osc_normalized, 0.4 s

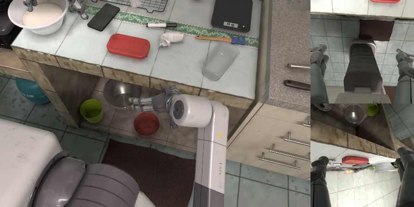R 449 -248 87, 49 53 -69, -68 73 7, 126, tips 0 -75 146, 12 74 147, -12 74 147. L 494 26 334, 0 0 -100, 0 -100 0, 126, tips 0 75 145, 12 -74 147, -12 -74 147. Camera 46 -351 775, 48 11 -87, 25 -97 1

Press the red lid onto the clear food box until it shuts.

[0.281, 0.171, -0.010, -0.378, 0.100, 0.235, -1.00, 0.000, 0.000, 0.000, 0.000, 0.000, 0.000, 0.000, 0.000, 0.000, 0.000, 0.000, 0.000, 0.000, 0.000, 0.000, -1.00, 0.000, 0.000, 0.000, 0.000, 0.000, 0.000, 0.000, 0.000, 0.000]
